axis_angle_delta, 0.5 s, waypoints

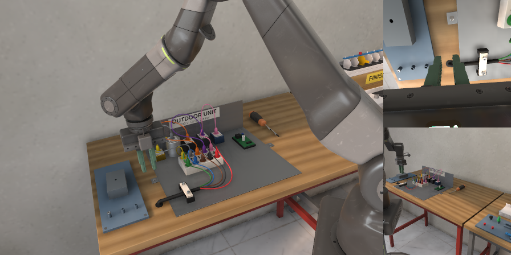R 613 -34 878, 0 0 -100, -70 -72 0, 18. Base. Camera 168 496 1333, 43 -78 -46, -89 -44 -10

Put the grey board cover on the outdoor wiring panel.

position: 10.7 2.4 -0.6; rotation: -0.04 -0.25 -0.97 1.8; gripper: 7.8
base: 0.0 0.0 0.0
